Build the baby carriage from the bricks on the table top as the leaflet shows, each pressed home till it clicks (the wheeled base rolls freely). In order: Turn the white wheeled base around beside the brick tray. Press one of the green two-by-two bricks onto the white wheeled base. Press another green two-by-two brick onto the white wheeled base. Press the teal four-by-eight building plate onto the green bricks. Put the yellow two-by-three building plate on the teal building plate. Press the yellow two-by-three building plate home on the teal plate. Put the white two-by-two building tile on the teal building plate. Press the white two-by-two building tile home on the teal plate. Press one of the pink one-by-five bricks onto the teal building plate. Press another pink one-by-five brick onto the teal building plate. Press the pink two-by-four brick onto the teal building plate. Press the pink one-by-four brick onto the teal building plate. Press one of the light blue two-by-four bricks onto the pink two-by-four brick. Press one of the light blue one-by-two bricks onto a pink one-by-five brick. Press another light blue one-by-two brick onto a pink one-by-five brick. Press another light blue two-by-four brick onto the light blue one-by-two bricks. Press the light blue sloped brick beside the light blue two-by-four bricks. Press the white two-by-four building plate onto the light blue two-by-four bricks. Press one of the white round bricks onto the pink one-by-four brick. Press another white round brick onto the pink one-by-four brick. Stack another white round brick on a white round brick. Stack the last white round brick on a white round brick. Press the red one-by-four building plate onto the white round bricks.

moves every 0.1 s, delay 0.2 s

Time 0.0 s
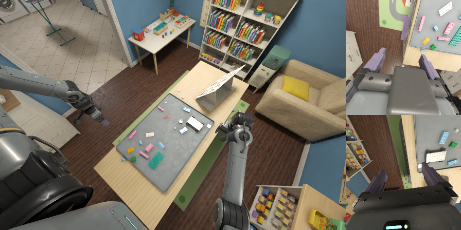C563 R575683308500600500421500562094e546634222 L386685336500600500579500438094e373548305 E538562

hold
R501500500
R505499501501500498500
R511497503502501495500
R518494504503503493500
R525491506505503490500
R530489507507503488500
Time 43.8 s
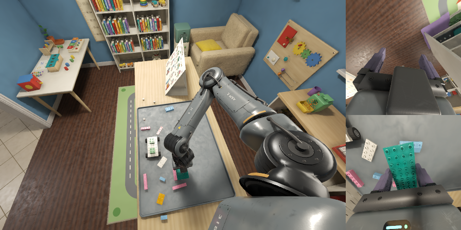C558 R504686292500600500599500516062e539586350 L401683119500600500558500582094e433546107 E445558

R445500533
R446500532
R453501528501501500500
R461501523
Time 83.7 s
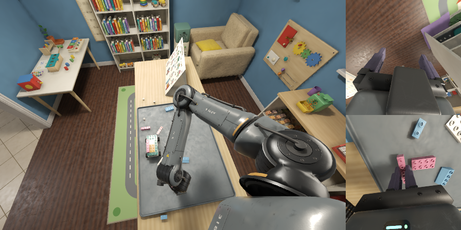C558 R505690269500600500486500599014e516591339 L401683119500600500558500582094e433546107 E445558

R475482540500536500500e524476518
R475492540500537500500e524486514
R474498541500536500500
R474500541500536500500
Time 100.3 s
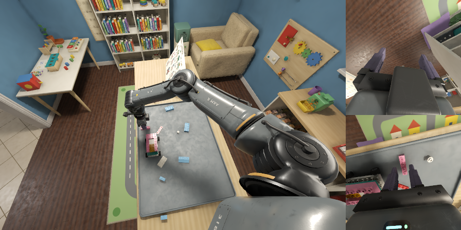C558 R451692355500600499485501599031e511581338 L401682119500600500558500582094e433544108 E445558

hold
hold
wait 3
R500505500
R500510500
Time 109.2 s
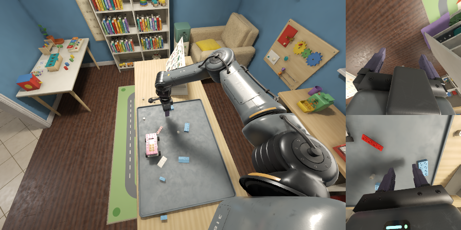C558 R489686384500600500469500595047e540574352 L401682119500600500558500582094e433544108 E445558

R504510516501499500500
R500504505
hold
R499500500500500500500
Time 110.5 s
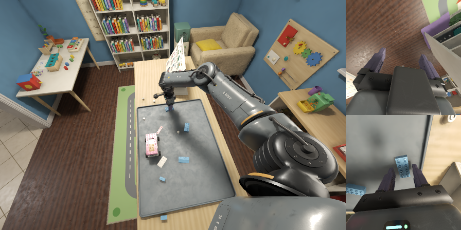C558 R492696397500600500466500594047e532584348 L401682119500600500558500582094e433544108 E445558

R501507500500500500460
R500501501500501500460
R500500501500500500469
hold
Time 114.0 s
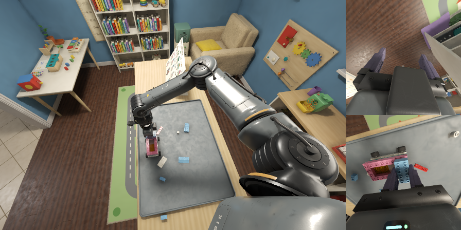C558 R465680333500600500486500599030e527575348 L401683119500600500558500582094e433546107 E445558

R500502500
R500504500
R501506500
R502507499
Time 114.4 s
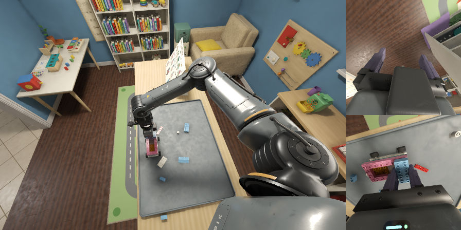C558 R465681333500600500486500599030e527576348 L401683119500600500558500582094e433546107 E445558

R503507498500500499500
R503507498
hold
hold
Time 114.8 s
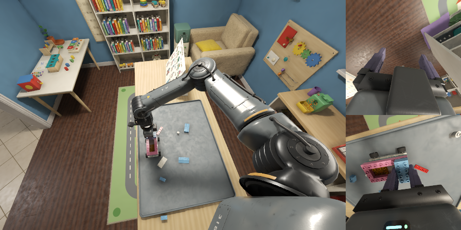C557 R465682333500600500486500599030e527576348 L401683119500600500558500582094e433546107 E445558

hold
R503510498
R504513498
R505514497
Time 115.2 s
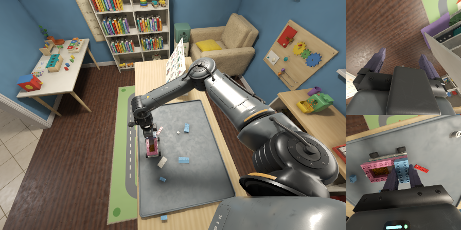C557 R465682333500600500486500599030e527576348 L401683119500600500558500582094e433546107 E445558

R505514497
hold
hold
hold
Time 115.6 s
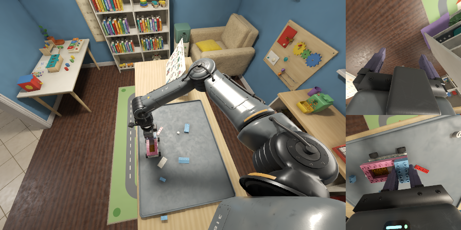C557 R465683333500600500486500599030e527577348 L401683119500600500558500582094e433546107 E445558

R503508499500500499510
R501503500500500499506
R501501500
hold
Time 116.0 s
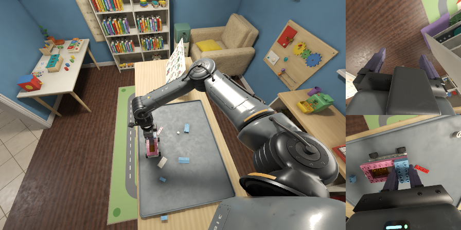C557 R465683333500600500486500599030e527577348 L401683119500600500558500582094e433546107 E445558

hold
R500501500500500500500
hold
hold
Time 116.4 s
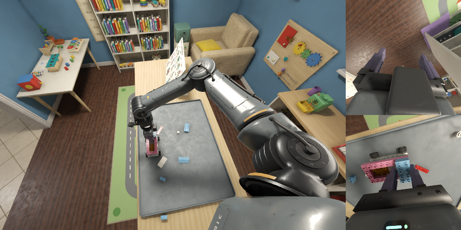C558 R465682333500600500486500599036e527577348 L401683119500600500558500582094e433545107 E445558

R501497500
R501492500
R501485497
R502481491500502500495
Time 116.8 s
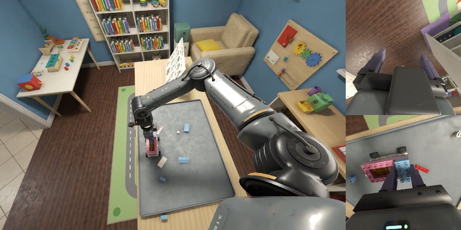C558 R465682333500600500486500599036e528576348 L401683119500600500558500582094e433546107 E445558

R507486477500506500500
R512494462500510500500
R518501449500513499500
R520504441500515500500
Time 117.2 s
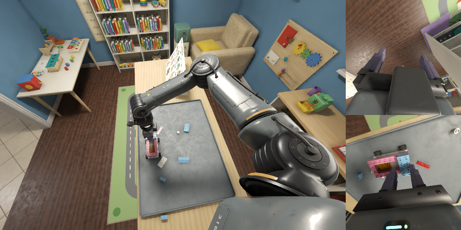C558 R467675326500600500492500600031e529574349 L401683119500600500558500582094e433546107 E445558

R521512438500516500500e485515492
R520520438500516500500
R520526440500516500500
R519530443499515500500
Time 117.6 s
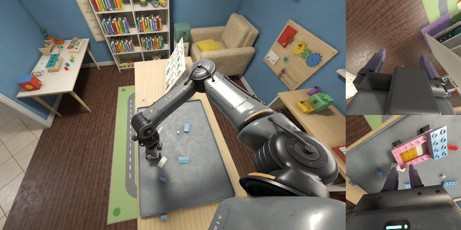C558 R476679300500600501515499599031e523581345 L401683119500600500558500582094e433546107 E445558

R515529454499512500500
R511524468500509500500
R506516483500505500500
R502508494
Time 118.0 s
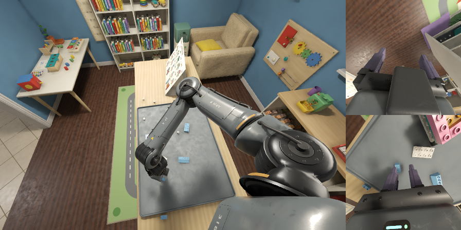C558 R484691277500600500535500594031e515594336 L401683119500600500558500582094e433545108 E445558

hold
hold
hold
hold
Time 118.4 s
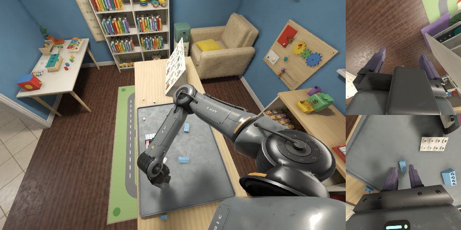C558 R485694274500600500538500593031e514596335 L401683119500600500558500582094e433545108 E445558

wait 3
R500506500
R500512500
R501516499
R501516499500500500469
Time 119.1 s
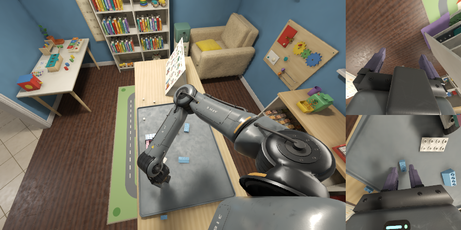C558 R485696275500600500538500593031e514598335 L401683119500600500558500582094e433545108 E445558

R500511500
R499505500
hold
hold
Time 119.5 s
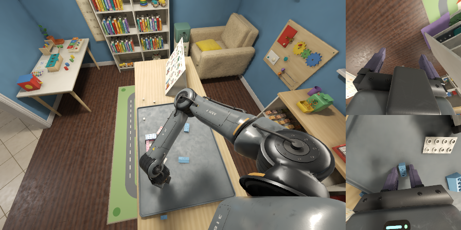C558 R485701274500600500538500593031e515600334 L401683119500600500558500582094e433545108 E445558

hold
hold
hold
R500498500
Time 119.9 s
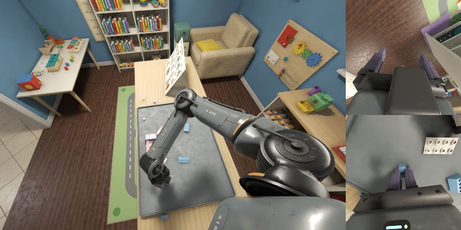C558 R485702274500600500538500593014e515600334 L401683119500600500558500582094e433545108 E445558

R500494501500501500500
R498484507500505500500
R496474515500509500500
R493464530500517500500e512473518
R490459542500526499500e516462523
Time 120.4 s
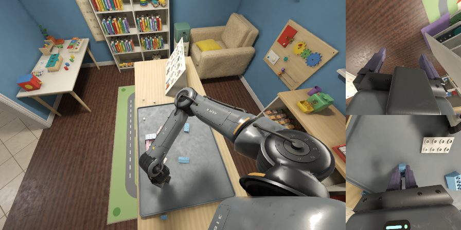C558 R484696276499600500543500590014e517596337 L401683119500600500558500582094e433545108 E445558

R488460551500532499500e520459523
R486465554500534500500e524465520
R486475555500534500500
R487485554500534500500
